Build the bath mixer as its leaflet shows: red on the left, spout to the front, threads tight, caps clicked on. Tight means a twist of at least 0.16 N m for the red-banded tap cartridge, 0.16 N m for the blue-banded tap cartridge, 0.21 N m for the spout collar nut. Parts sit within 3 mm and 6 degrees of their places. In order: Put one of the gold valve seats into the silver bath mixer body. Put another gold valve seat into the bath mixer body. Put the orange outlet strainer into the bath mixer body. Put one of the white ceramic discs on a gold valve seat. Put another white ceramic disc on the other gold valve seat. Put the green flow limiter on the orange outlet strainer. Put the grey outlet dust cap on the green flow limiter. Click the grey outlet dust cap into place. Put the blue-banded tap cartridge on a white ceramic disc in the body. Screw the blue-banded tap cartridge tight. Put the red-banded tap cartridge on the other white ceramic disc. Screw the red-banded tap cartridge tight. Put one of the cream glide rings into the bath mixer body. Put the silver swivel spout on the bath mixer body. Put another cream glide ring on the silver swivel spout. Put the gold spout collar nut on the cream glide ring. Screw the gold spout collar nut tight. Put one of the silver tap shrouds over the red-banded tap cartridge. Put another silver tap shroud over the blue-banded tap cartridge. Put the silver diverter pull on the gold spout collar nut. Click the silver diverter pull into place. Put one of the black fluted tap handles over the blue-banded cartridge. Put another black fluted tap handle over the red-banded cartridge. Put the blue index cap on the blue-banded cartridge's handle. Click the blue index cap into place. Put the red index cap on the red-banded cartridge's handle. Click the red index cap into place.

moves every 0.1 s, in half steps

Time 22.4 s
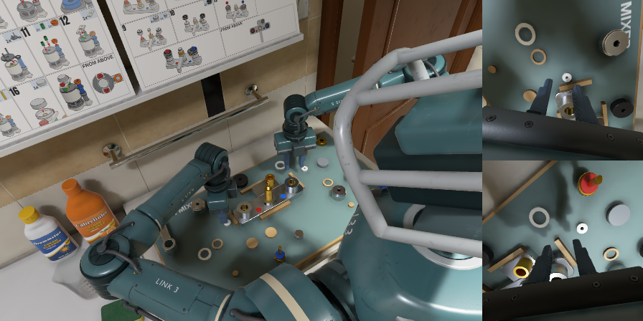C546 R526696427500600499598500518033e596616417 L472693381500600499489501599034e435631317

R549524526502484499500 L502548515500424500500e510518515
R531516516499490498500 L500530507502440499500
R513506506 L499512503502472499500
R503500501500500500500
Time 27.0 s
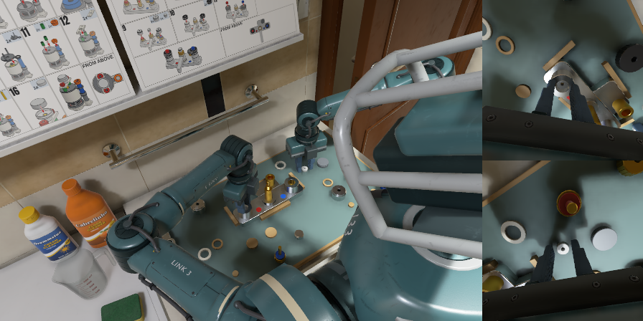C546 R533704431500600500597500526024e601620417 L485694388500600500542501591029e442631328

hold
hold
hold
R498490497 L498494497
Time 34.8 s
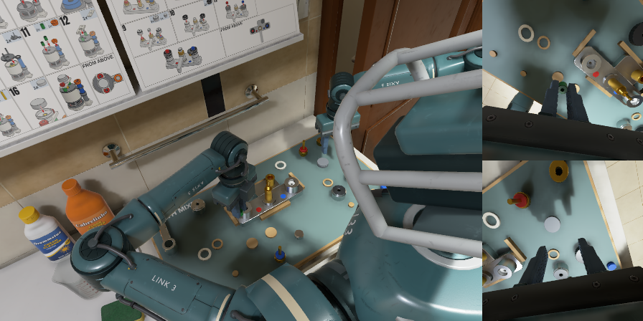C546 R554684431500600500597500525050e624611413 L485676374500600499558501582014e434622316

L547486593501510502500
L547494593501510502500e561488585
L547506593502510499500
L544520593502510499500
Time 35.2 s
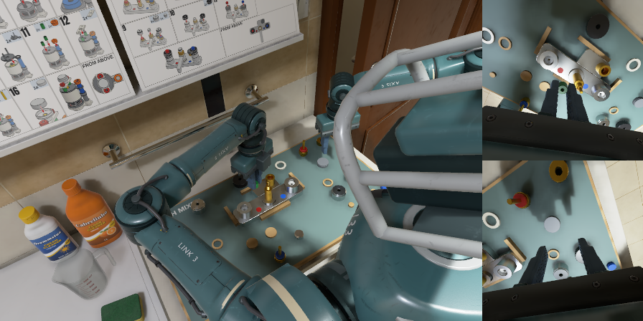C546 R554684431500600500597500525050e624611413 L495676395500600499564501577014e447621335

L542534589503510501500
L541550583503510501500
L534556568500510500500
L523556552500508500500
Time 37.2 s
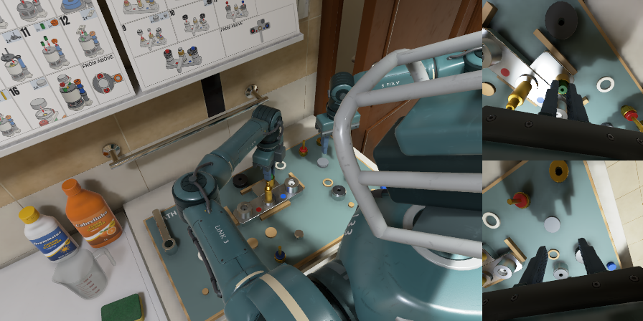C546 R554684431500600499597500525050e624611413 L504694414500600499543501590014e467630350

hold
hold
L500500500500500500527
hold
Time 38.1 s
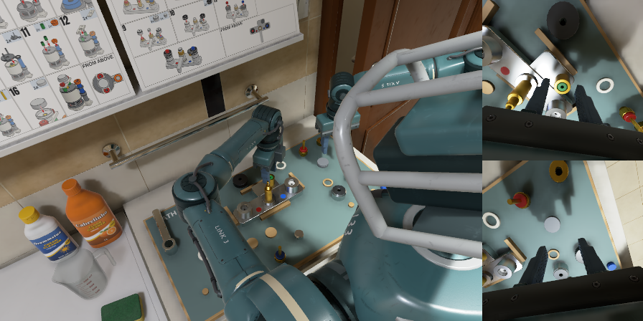C546 R554684431500600499597500525050e624611413 L504694414500600499542501591041e467630350

R493512507 L500478500500496500500
R486526511 L500454496500490500500
R482544513e470510509 L500432486500486500500
R482554516e469520510 L501422468500482500500
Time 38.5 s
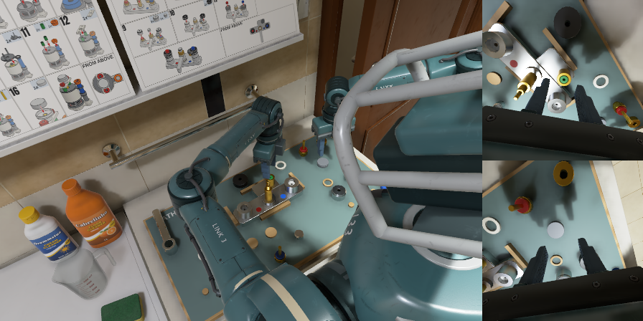C546 R552690433501600499597500526050e620613415 L504685413500600499536501593041e465626349

R482548513e470522509 L500434443500480500500
R486536511 L501458423500480500500
R493520507 L502484409500482500500
L503504404499482498500
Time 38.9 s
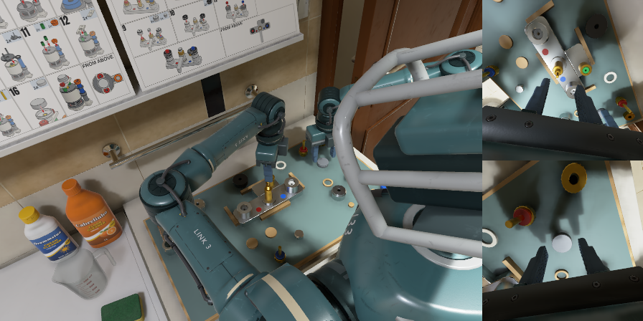C546 R549698435501600499597500525050e615617416 L505675398499600500522500598041e455620342

L503518401497480499500
L505528402497480499500
L504534405499480498500
L502536406500480500500
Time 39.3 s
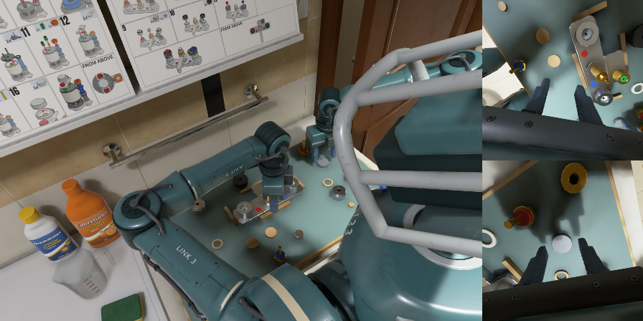C546 R549698436501600500597500525050e615617416 L506679377500600500507500600041e445623332

L502534406498480501500
L504530410497482499500
L503522422497484499500
L501512442500488500500
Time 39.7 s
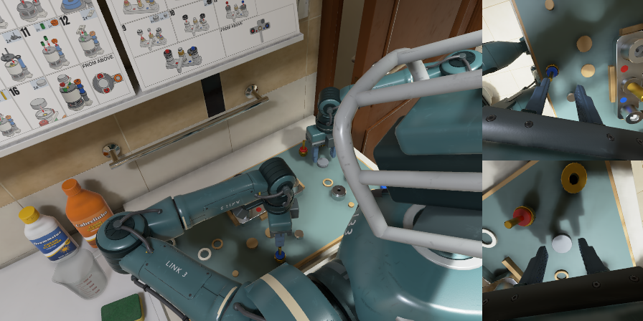C546 R549698435500600500597500525050e615617416 L506686357500600499493501600041e439627324

L501504471500494500500
L501502490
hold
hold
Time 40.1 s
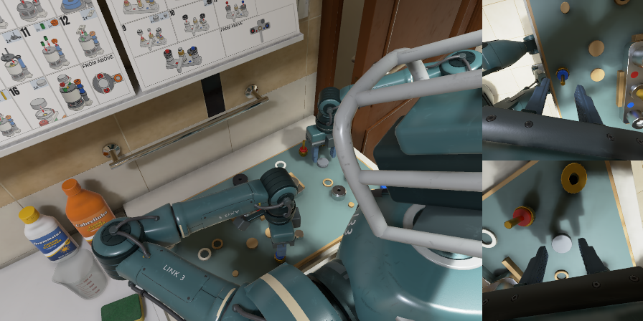C546 R549698436500600500597500525050e615617416 L507686353500600499491501600041e438627323

R497512499
R497524499
R500526500
R500520500
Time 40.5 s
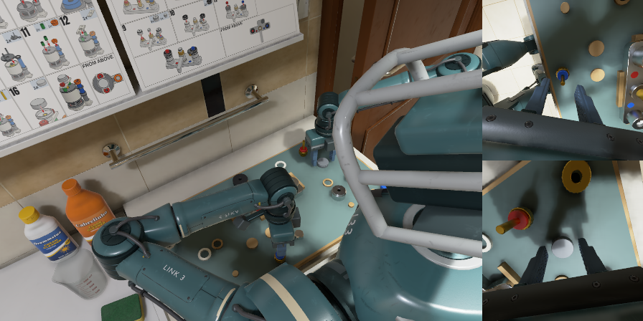C546 R549703436501600499597500525050e614619416 L507686353500600499491501600041e438627323

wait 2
R500500500
hold
R500500500500500500460
R500500500500500500460
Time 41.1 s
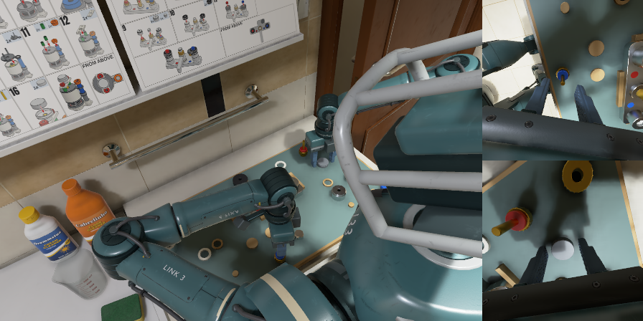C546 R549704435501600500597500525048e614619416 L507686353500600499491501600041e438627323

R500500500500500500460
R500500500500500500461
hold
hold
R499498498
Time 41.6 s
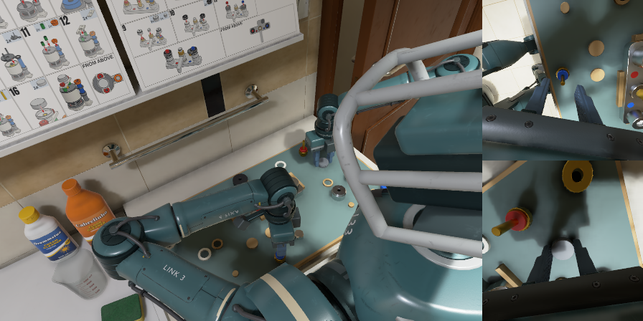C546 R549704435501600500597500525034e614619416 L507686353500600499491501600041e438627323

R493482497
R484464494
R462456481
R439458470
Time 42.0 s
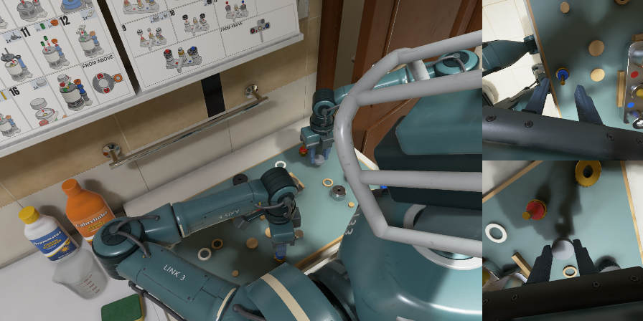C546 R543696432500600500597500525034e612617416 L507686353500600499491501600041e438627323

R422466467
R415476464e425486500
R413484460e420488496
R413488460
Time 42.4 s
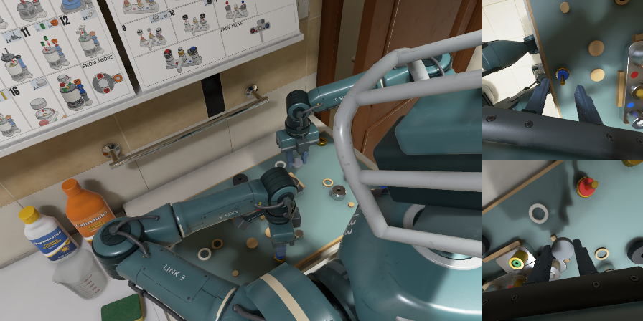C546 R524691424501600500597499525034e596614416 L507686353500600499491501600041e438627323

R413492460
R417494463
R432498467
R450500477
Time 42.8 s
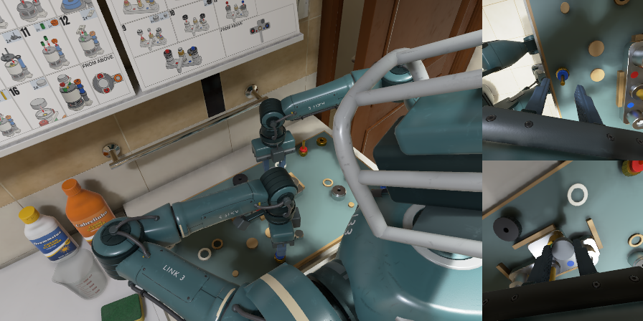C546 R508690417501600500597499525034e580615413 L507686353500600499491501600041e438627323

R474500488
hold
hold
hold
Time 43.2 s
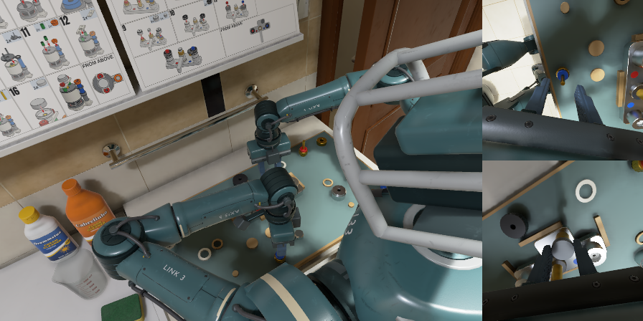C546 R506690416501600500597500525034e577615412 L507686353500600499491501600041e438627323

R501504502
R501510502
R501512502501512502500
R500510500501524502500
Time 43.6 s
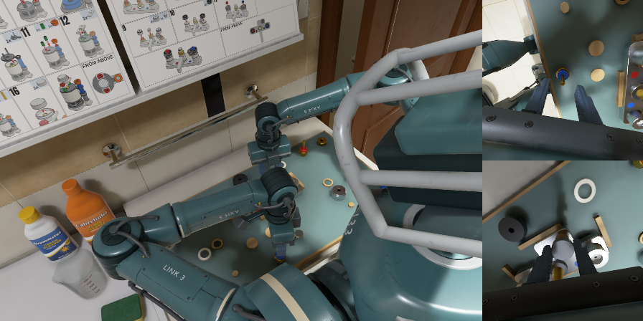C546 R506692416500600500598500519034e577616412 L507686353500600499491501600041e438627323

R500510500500530500500
R497510499500534500500
R500510500500532500500
R500506500500526500500
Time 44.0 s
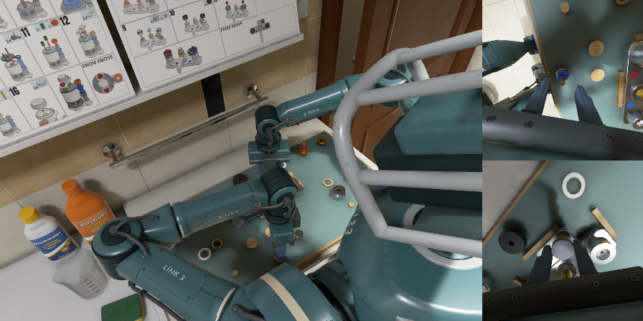C546 R506694416500600500600500496034e577617412 L507686353500600499491501600041e438627323

R500504500500516500500
hold
hold
R500504500500500500510
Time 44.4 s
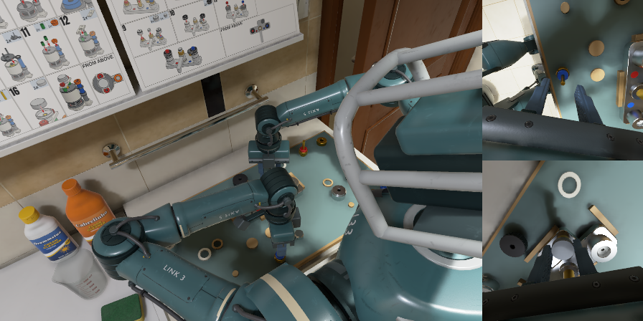C546 R505694416500600500600500491034e576617412 L507686353500600499491501600041e438627323

R500504500500500500507
hold
R500500500500498500500
R500496500
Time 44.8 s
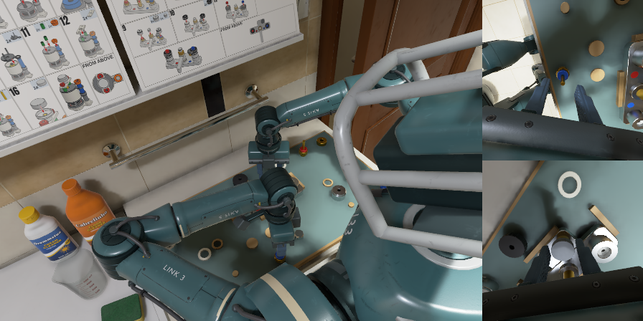C546 R506694416500600500600500491041e576617412 L507686353500600499491501600041e438627323

R500490500
R500484500e502486499
R500484500e502486499
R500488500e502490499
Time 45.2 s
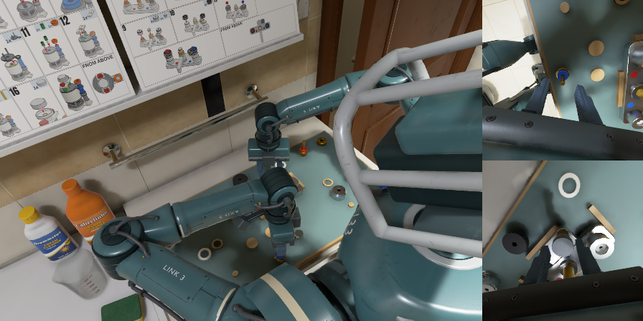C546 R505691416500600500600500491041e577615412 L507686353500600499491501600041e438627323

R500494500
hold
hold
R500500500500500500460
R500500500500500500460
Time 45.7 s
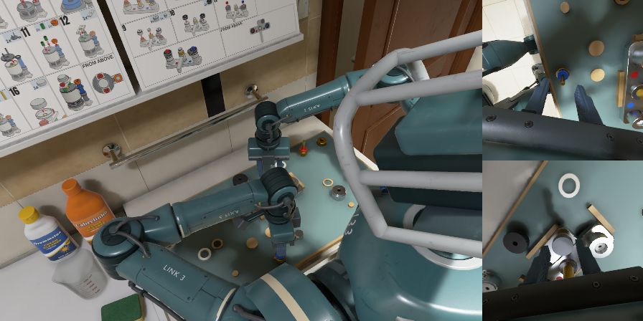C546 R505691416500600500600500491039e577614412 L507686353500600499491501600041e438627323

R500500500500500500461
hold
hold
hold
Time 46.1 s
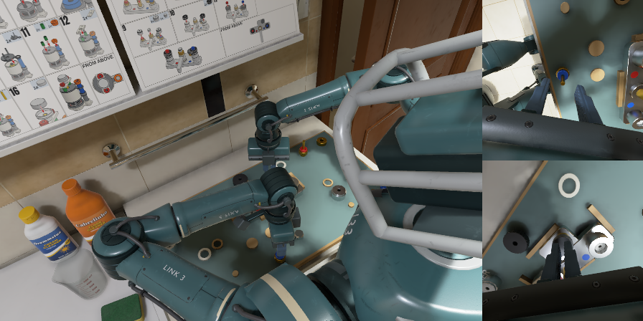C546 R505691416500600500600500491003e577614412 L507686353500600499491501600041e438627323

hold
hold
R500504500
R500512500
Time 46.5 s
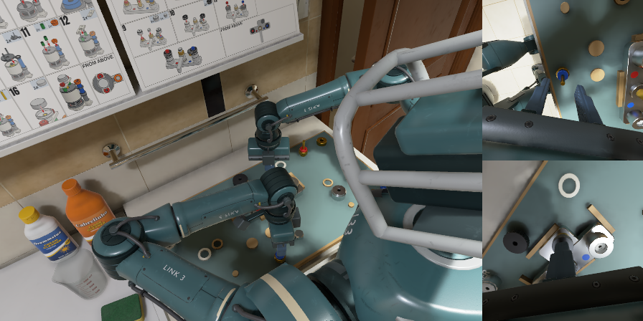C546 R505691416500600500600500491000e577614412 L507686353500600499491501600041e438627323

R500520500
R500526500
R500536500
R500542500
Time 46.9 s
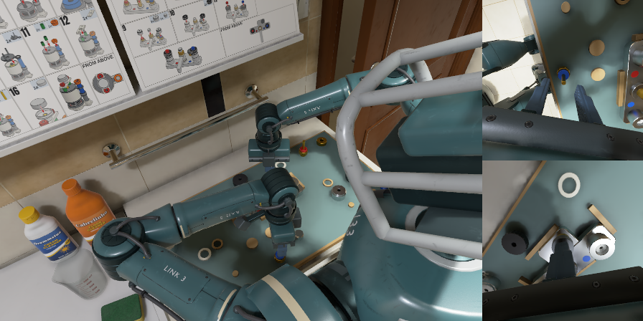C546 R506692416500600500600500491000e576615412 L507686353500600499491500600041e438627323

R500544500
hold
R500534500
R500514500
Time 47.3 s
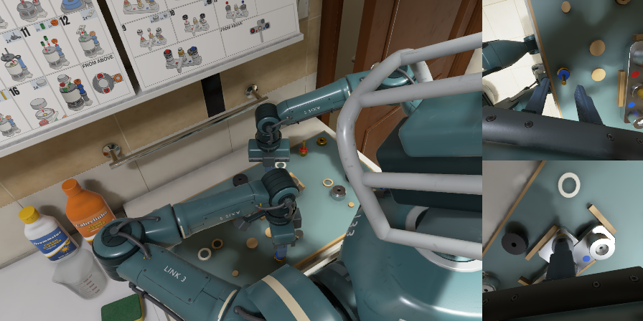C546 R506692416500600500600500491000e576615412 L507686353500600499491501600041e438627323

R500504500
R500502500
hold
hold
hold
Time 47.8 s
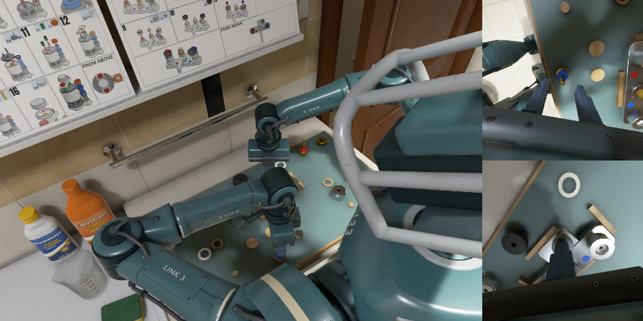C546 R506692416500600500600500491000e576615412 L507686353500600499491501600041e438627323

R505486504500498500540 L498526501
R516472511500494500540 L498554501
R542470528500488500540 L500564500
R568478544500486500534 L501558502e503524501
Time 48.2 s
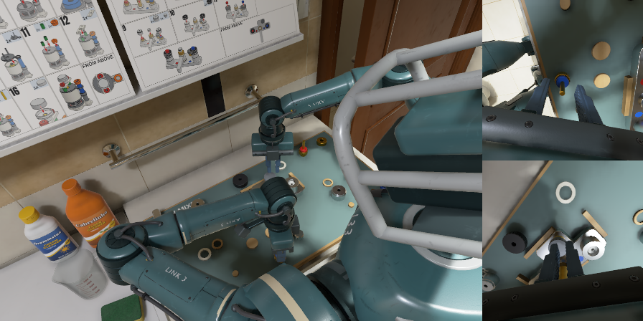C546 R510688419500600500600500496016e582613413 L506695353500600499491501600041e438632323

R585484555500486500500 L501544502
R589488558500484500500 L500530500
R587494556500484500500 L500514500
R586496557499484498500e574494501 L500504500
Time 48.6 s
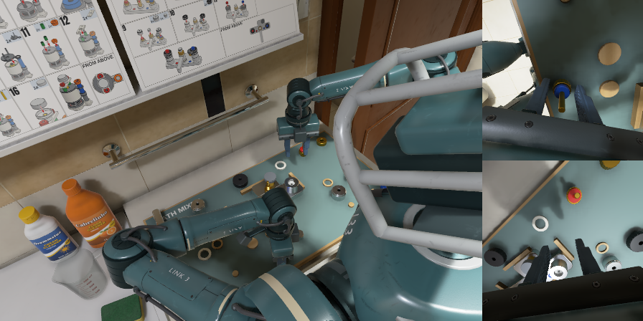C546 R529685431500600500600500508041e600612416 L506702353500600499491501600041e439635323

R589498558499486498500
R587498559500486500500
R589500558500484500500
R585500555499486498500
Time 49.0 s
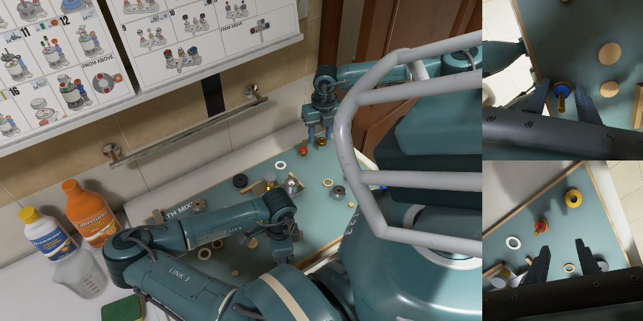C546 R548684444499600499598501519041e615612415 L507702353500600499491501600041e439635323

R569500546501488497500
R553500535502492499500
R528500518500496500500
R509500506
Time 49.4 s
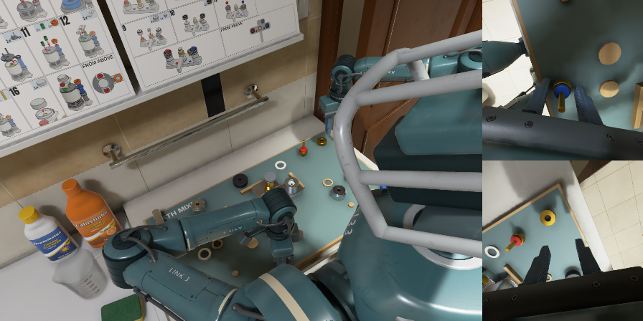C546 R560684451500600499597500526041e623614414 L507702353500600499491501600041e439635323

hold
hold
hold
hold
L500500500500500500460
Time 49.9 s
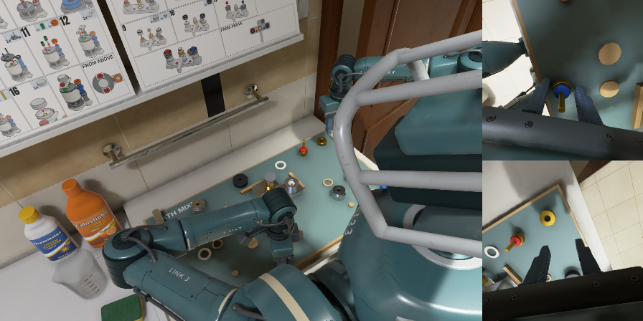C546 R560684451500600499597500526041e622614414 L506702353500600499491501600041e439635323

L500500500500500500460
L500500500500500500461
hold
hold
hold
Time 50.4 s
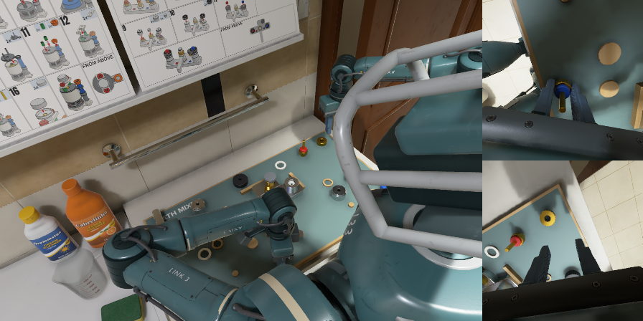C546 R560684451500600499597500525041e622614414 L506702353500600499491501600027e439635323

L502490506500482500500
L505474518500448500500
L511460543500424500500
L520456573500416500500
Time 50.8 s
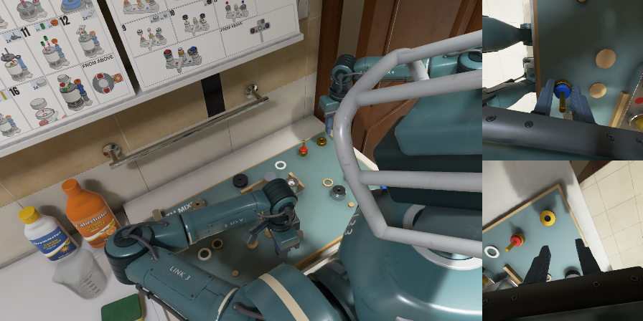C546 R560684451500600499597500525041e622614414 L508697358500600499458501591027e441635325

L524458591500416500500
L525464600500416500500
L526470602500416500500
L528476603501416502500
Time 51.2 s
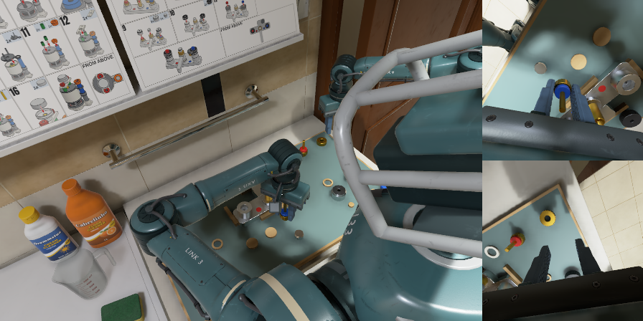C546 R560684451500600499597500525041e622614414 L513689379500600498412501548027e451633338

L526484604503416501500
L526492604503416501500
L524500594503416501500
L519508575503416501500
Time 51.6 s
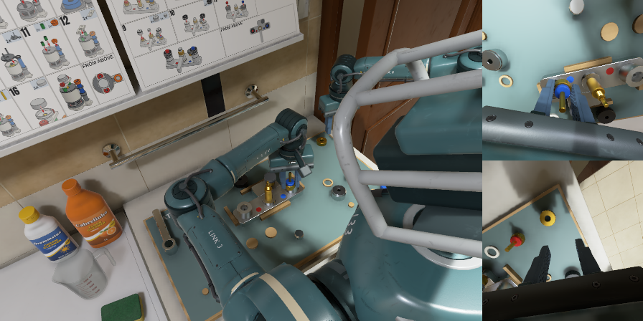C546 R560684451500600499597500525041e622614414 L518687401500600498401500486027e465632349

L512510549503436501500
L504508521501470502500
L500502504500492500500
hold
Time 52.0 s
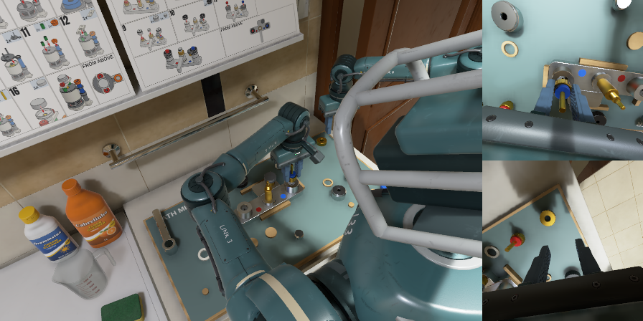C546 R560684451500600499597500526041e622614414 L520689408500600499410499457027e471633352

hold
L499506498
L499512498500502500500
L500512500500512500500
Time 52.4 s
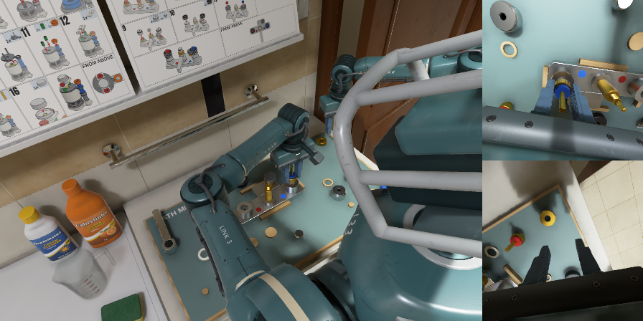C546 R560684451500600499597500525041e622614414 L520690408500600499409499458027e471633351

L500510500500522500500
L500508500500530500500
L500506500500534500500
L500504500500536500500
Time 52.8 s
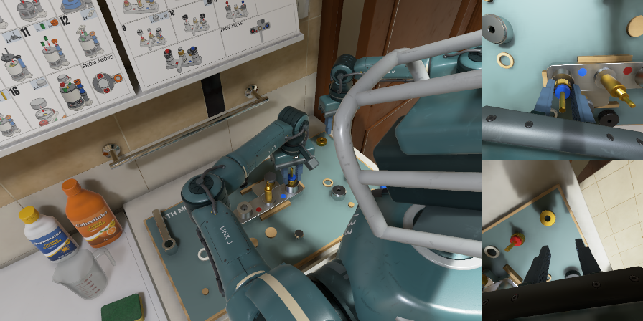C546 R560684451500600499597500525041e622614414 L520692408500600499403499477027e471634351

L500504500502534499500
L500504500502522499500
hold
hold
